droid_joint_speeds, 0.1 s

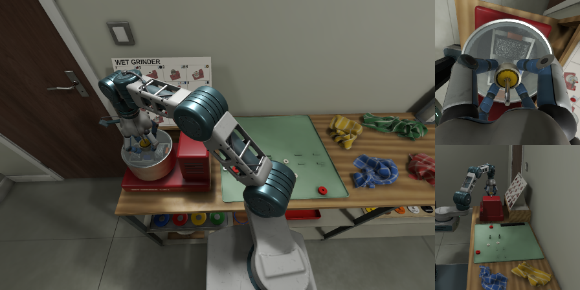R joints -8 -52 42 61 0 78 93, 469 446 208, 0 0 -100, 84 -55 0, 58, tips 0 -38 156, 38 0 157, 0 38 156, -39 0 157. Torso joints 591. Base. Camera 15 163 776, 62 0 -79, -1 -100 0

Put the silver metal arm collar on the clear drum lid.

[0.00, 0.00, 0.00, 0.00, 0.00, 0.00, 0.00, 0.60, 0.000, -0.008, 0.010, 0.012, 0.000, 0.010, 0.000, 0.012, 0.010, 0.000, 0.000, 0.000, 0.000, 0.000, 0.000, 0.00]
